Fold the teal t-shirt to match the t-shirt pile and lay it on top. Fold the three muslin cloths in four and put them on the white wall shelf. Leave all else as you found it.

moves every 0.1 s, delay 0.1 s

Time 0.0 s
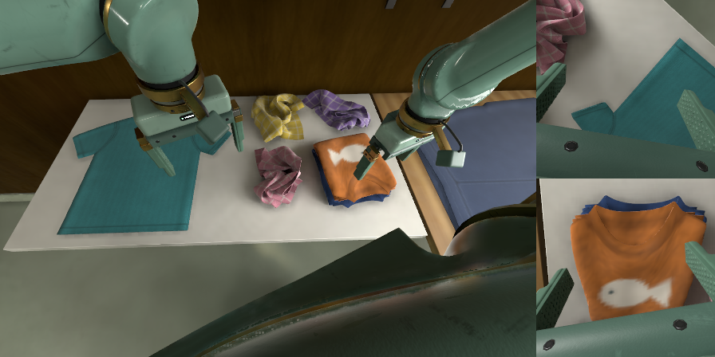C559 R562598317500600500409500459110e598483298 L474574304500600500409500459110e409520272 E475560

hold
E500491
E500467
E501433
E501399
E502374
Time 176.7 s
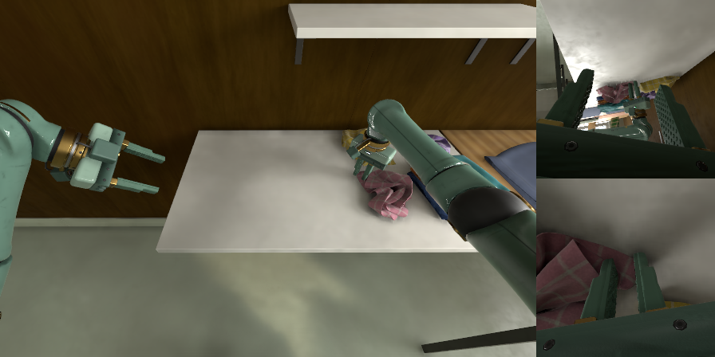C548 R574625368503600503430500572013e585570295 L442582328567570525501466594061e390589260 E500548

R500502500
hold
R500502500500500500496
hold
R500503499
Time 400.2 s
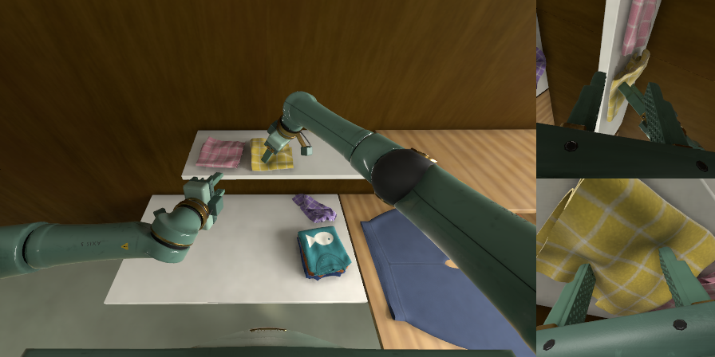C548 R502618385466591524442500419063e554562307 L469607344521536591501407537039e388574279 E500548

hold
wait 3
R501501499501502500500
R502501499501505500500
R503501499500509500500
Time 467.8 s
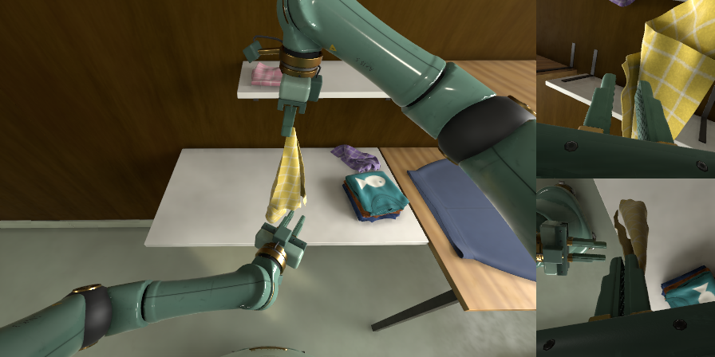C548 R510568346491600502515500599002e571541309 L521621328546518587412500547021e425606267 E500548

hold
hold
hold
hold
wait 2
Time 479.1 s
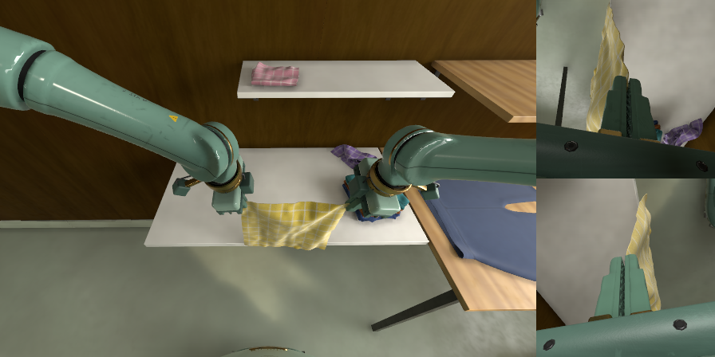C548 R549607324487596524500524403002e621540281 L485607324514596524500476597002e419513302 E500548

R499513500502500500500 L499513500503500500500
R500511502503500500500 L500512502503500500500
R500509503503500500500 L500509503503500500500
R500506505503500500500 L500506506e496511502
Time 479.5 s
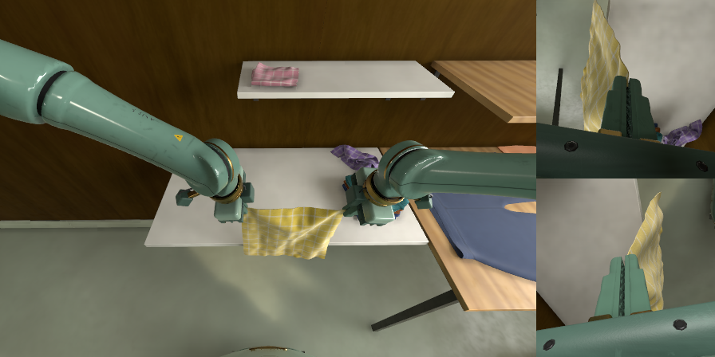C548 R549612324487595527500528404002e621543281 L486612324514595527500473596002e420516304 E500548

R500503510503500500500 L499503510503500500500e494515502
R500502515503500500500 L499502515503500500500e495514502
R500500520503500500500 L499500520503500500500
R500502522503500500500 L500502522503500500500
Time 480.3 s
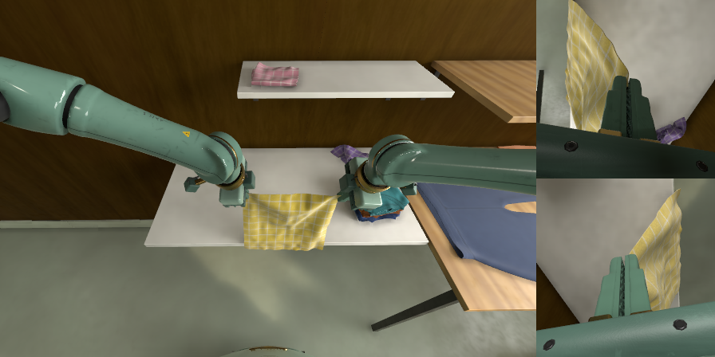C548 R549614340487593535500536407002e617545285 L485614340514593535500465594002e419524305 E500548

R501509519508500500500 L500509519508500500500
R501511519508500500500 L500511519508500500500
R500512518507500500500 L499512518507500500500
R499513517507500501500 L499513517507500500500
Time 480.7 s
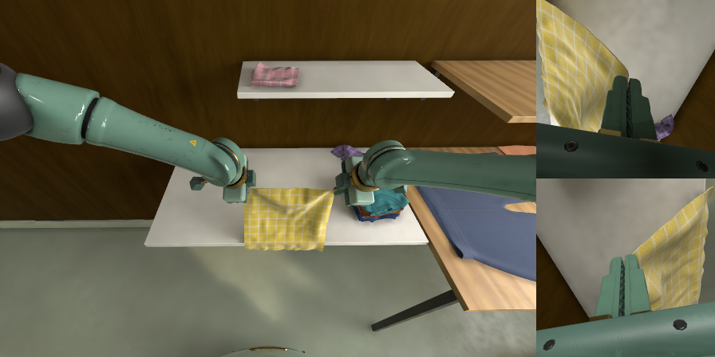C548 R549619348487589544500545411002e615550286 L485619348514589544500455589002e420530307 E500548

R500513516507500500500 L500514516507500500500e501522502
R500514515506500500500 L500514515506500500500e499526501
R500514514506500500500 L499514514506500500500e498524500
R500514514506500500500 L499514514506500500500
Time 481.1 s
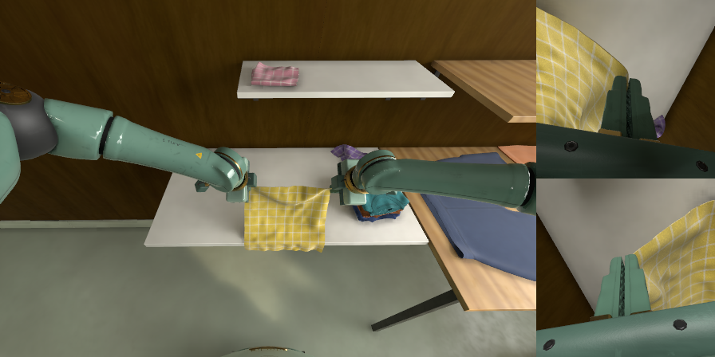C548 R549625354487584552500552415002e613554287 L486625355514584552500448585002e420539307 E500548

R500516513506500500500 L500516513506500500500
R500516513506500500500 L500516513506500500500
R501516513506500500500 L500516513506501500500
R500515513506500500500 L500515513506501500500
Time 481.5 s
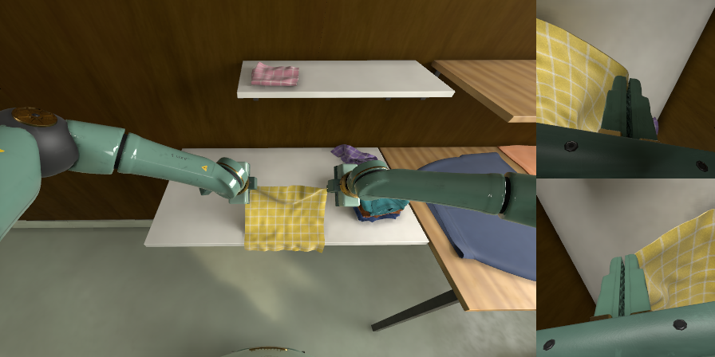C548 R549632360487580559500559419002e610560288 L486632360514580558501441581002e422546307 E500548

R500515512506500500500 L500515513507500500500
R500516512507500500500 L500516512507500500500
R500516512507500500500 L500516511506500500500
R500515511506500500500 L500515511506500500500
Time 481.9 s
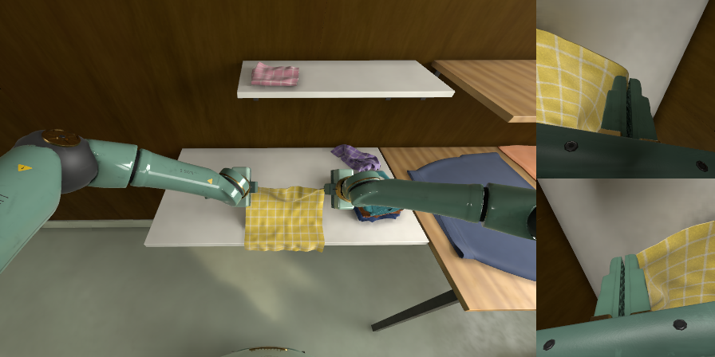C548 R549638366487574565500566425002e607566288 L486638366514575565501434575002e425554306 E500548

R500513509505500500500 L499513509505500500500
R500509506 L499509506504500500500
R500505502502500501500 L500504503
hold
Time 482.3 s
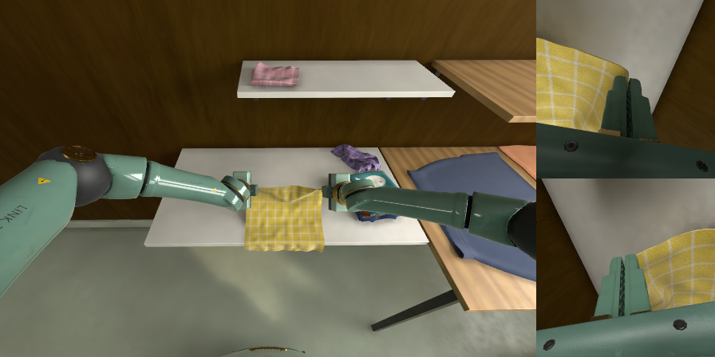C548 R549643369486571569500569428002e604570288 L485643369514571569501430572002e427559305 E500548

hold
hold
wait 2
R499499502 L499499501
R499499504 L499499503
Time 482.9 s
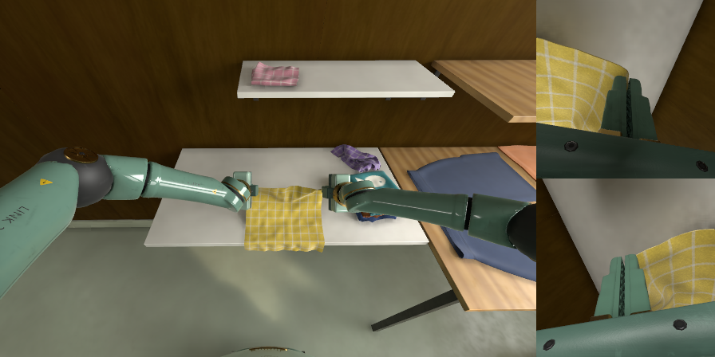C548 R549643369486571569499570428002e604570288 L485643369514571569501430572002e427559305 E500548

R498499506 L498499506
R498499508500500499500 L497499508500500499500
R498498509 L497499508
R498498509 L497498508
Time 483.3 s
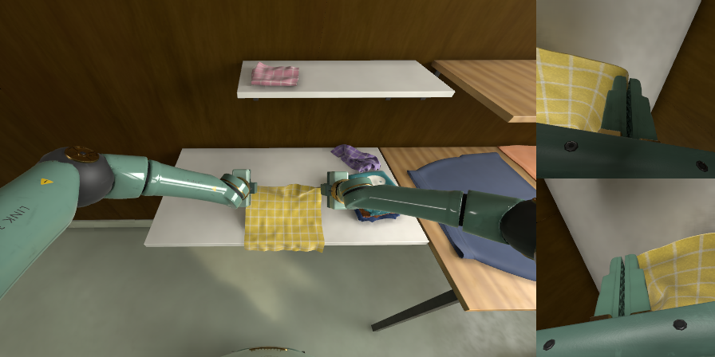C548 R548643372487571569500570428002e602570289 L484643372515571569500430572002e427559305 E500548

R498498508 L497498508
R498499508 L497499508
R497499506 L497499506
R499499505 L498499504
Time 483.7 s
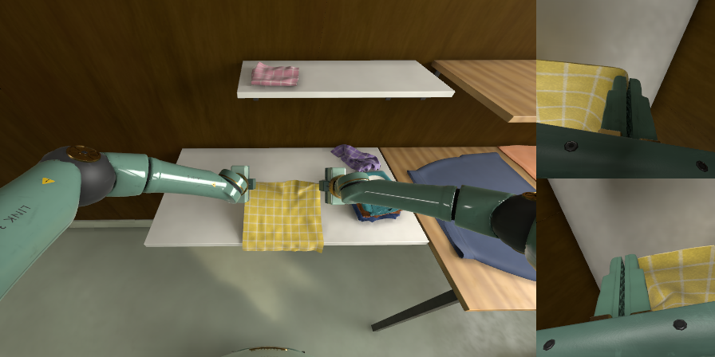C548 R547642375487571569500570428002e599569291 L483642375515571569500430572002e428559306 E500548

hold
hold
L500499500
hold
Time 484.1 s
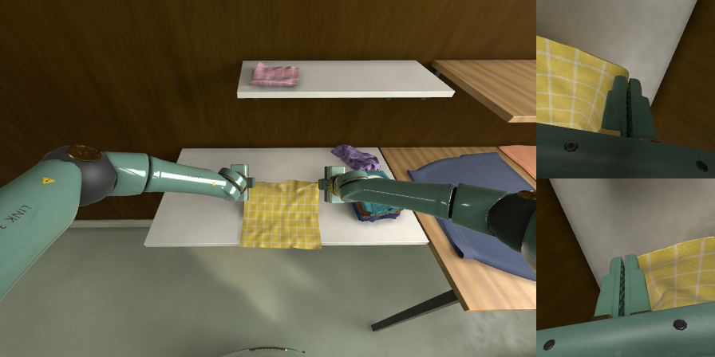C548 R547642376487571569500570428002e599569292 L483642376515571569500430572002e428559306 E500548

hold
hold
hold
hold
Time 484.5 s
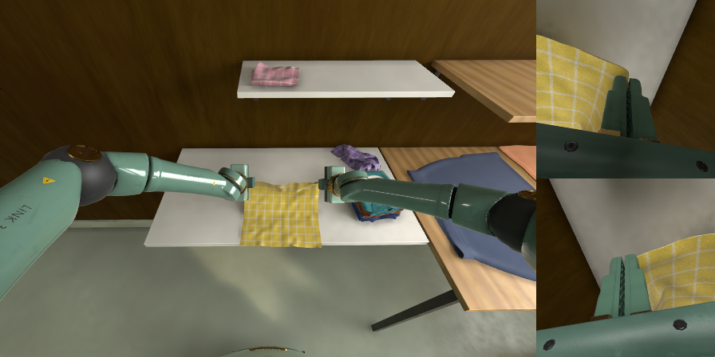C548 R547642376487571569500570428002e599569292 L483642376515571569500430572002e428559306 E500548

hold
hold
hold
hold
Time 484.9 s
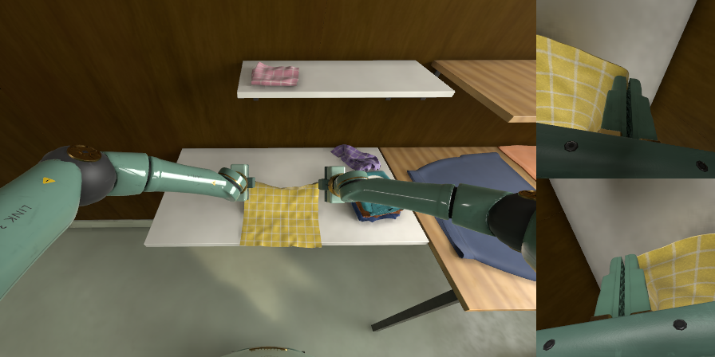C548 R547642376487571569500570428002e599569292 L483642376515571569500430572002e428559306 E500548

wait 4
R499501497 L499502497e501499500
R498503494501500500500 L498504495501500500500
R497506490503500500500 L498506491503500500500
R496508486504500500500 L497508488504500500500
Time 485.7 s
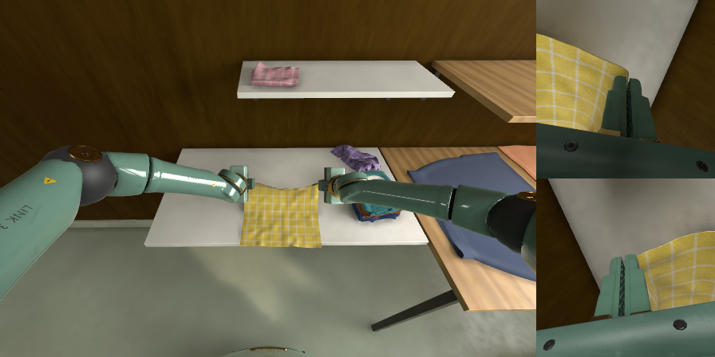C548 R547643375487571570500570429002e600571290 L483644375515570569500430571002e427560305 E500548

R496508484504500500500e505510491 L497508487504500500500
R497507484504500501500 L497508486504500500500
R497507483505500500500 L497507485505500501500
R497506482506500500500 L498507483506500500500
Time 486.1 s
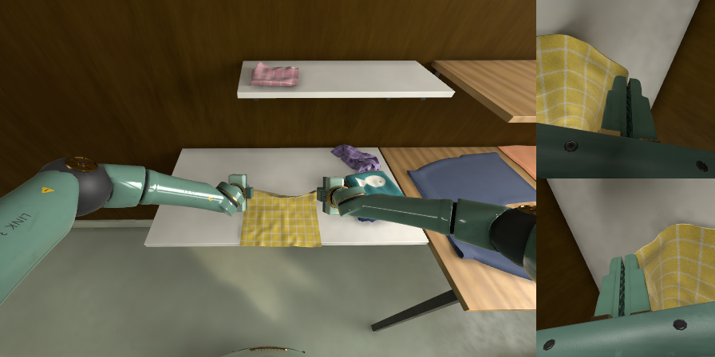C548 R546647368486567573500574433002e602576286 L481647369514567573500426567002e423565303 E500548

R498506480507500500500 L499506482506500500500
R498506479507500500500 L498506481506500500500
R497506478506500500500 L499506480507500500500e494513492
R498505478506500500500 L499506479507500500500
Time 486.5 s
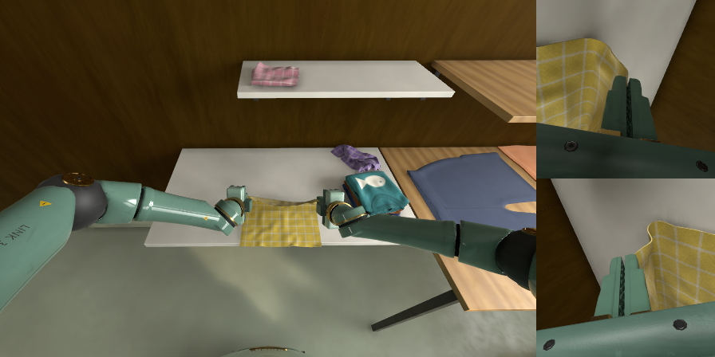C548 R544649360487560579500580440002e604582279 L481650362514560579500421561002e420571299 E500548

R498505478507500500500 L498506479507500500500
R498505479507500500500 L498506479507500500500
R498506480507500500500 L499506480507500500500
R498507480507500500500 L499507481507500500500
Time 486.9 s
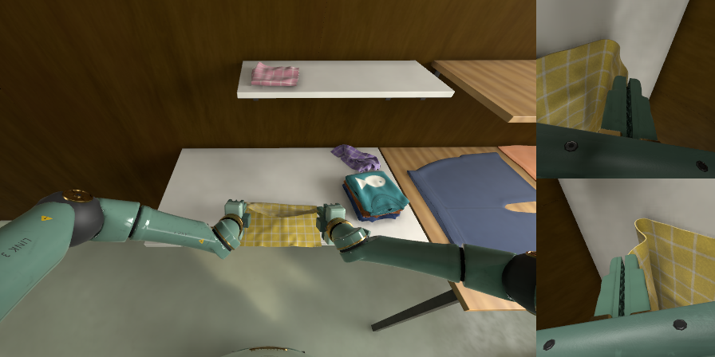C548 R544652352487552584500585447002e605588272 L480652354514552584500415553002e418578295 E500548

R498507481507500500500 L499507482507500500500
R499507481507500500500e499509488 L499508482507500500500
R499508482507500500500 L499508483507500500500
R499509482507500500500 L500508483507500500500e504514490
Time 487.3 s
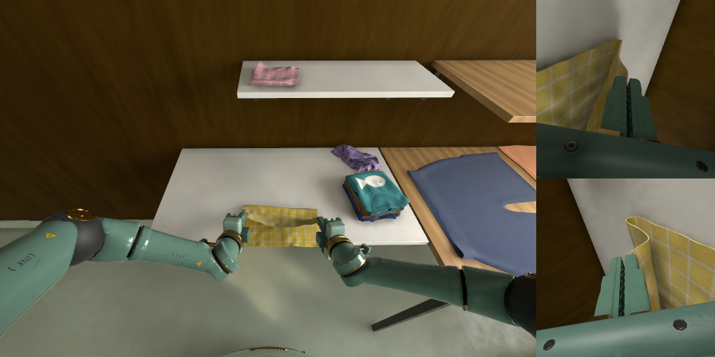C548 R543655344487544589500590456002e605592266 L480655346514544589500410544002e418585290 E500548

R499508483507500500500 L500508483507500500500
R499508483507500500500 L499508483507500500500
R499509483507500500500 L499509483507500500500
R499509484507500500500 L499509485507500500500
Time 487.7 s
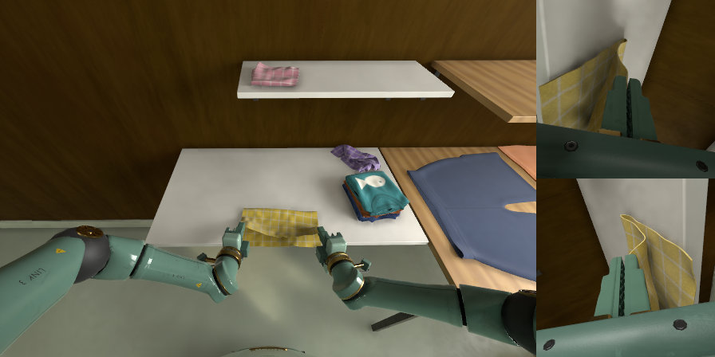C548 R543659337487535593500594465002e603597261 L479659339514535593500406535002e419591285 E500548

R499507487506500500500 L500507488506500500500
R500505491504500500500 L500505491504500500500
R500502495502500500500 L500503495
R500501498
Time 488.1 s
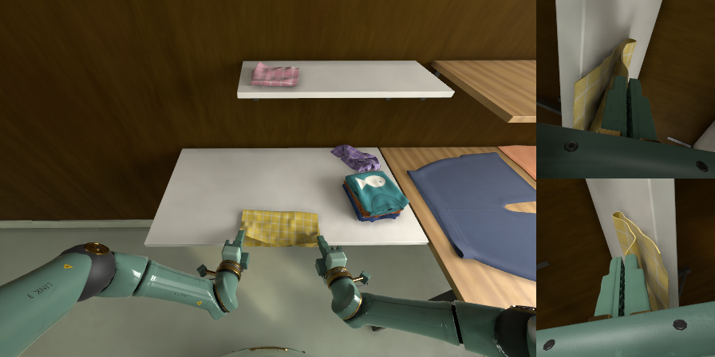C548 R543661332487528595500596472002e601599258 L479662335514528595500404528002e421595281 E500548

hold
hold
hold
R500497502499500500500
R499495504498500500500 L500500501499500500500
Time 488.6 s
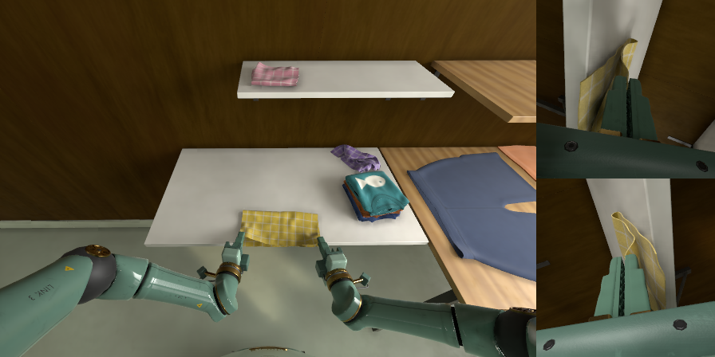C548 R543661332487528595500596471002e601599258 L479662335514528595500404528002e421595281 E500548

R499493507497500500500 L500501502497500500500
R499491509495500500500 L499501502496500500500
R499489510494500500500 L499501502495500500500
R498489509494499500500 L500501503495500500500
